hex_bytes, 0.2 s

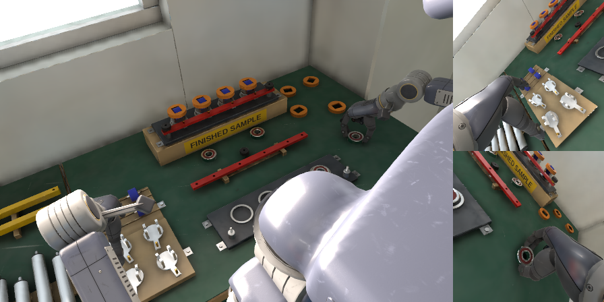R 336 743 844, 0 100 0, -76 0 65, 42, tips 15 18 124, 24 75 126, 6 75 126, -10 40 66, -22 39 60. L -271 608 426, 0 100 0, 25 0 -97, 96, tips 15 12 123, 23 -106 124, 6 -106 125, -10 -40 66, -21 -39 60. Base. Camera 760, -6 68 73, 100 8 0

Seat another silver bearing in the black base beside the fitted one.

7FC80A804801801809BA480D8947E97F57C57FB8007C97EF8007FF7E080B8007E5800800800800800800000800800800800800800800800800800800800800800800800800800
